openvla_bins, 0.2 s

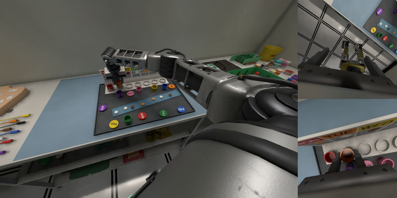R -197 -111 647, -9 42 90, 96 -19 19, 37. L -282 31 90, 0 70 72, 80 -43 42, 110. Base. Head -37 46. Camera 460, 0 -70 -72

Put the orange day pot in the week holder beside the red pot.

128 129 129 128 128 128 78 128 128 128 128 128 128 255 128 128 128 128 128
